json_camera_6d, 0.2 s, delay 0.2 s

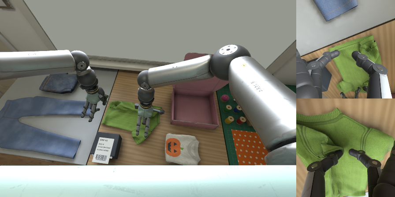R -14 121 773, -3 63 78, -21 76 -62, 13, tips 0 -16 145, 23 99 132, 0 14 146, -23 99 132. L -265 42 752, -3 57 82, 57 -66 48, 26, tips 0 23 145, 23 -103 129, 0 -21 147, -23 -95 135. Base. Head 0 57. Camera 749, 0 -54 -84
{"right": {"position": [-0.014, 0.121, 0.773], "rotation": [0.978, 0.177, -0.109, -0.206, 0.759, -0.618], "gripper": 0.013, "thumb": [0.000, -0.016, 0.145], "index": [0.023, 0.099, 0.132], "middle": [0.000, 0.014, 0.146], "ring": [-0.023, 0.099, 0.132]}, "left": {"position": [-0.265, 0.042, 0.752], "rotation": [-0.818, -0.486, 0.306, 0.574, -0.662, 0.482], "gripper": 0.026, "thumb": [0.000, 0.023, 0.145], "index": [0.023, -0.103, 0.129], "middle": [0.000, -0.021, 0.147], "ring": [-0.023, -0.095, 0.135]}, "base": [0.000, 0.000, 0.000], "head": [-0.001, 0.999]}

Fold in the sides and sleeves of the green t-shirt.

{"right": {"position": [-0.016, 0.123, 0.766], "rotation": [0.978, 0.178, -0.109, -0.207, 0.758, -0.618], "gripper": 0.028, "thumb": [0.000, -0.023, 0.145], "index": [0.023, 0.102, 0.130], "middle": [0.000, 0.022, 0.147], "ring": [-0.023, 0.102, 0.129]}, "left": {"position": [-0.261, 0.061, 0.751], "rotation": [-0.793, -0.516, 0.324, 0.609, -0.643, 0.465], "gripper": 0.026, "thumb": [0.000, 0.023, 0.145], "index": [0.023, -0.102, 0.129], "middle": [0.000, -0.022, 0.147], "ring": [-0.023, -0.099, 0.131]}, "base": [0.000, 0.000, 0.000], "head": [-0.002, 0.999]}
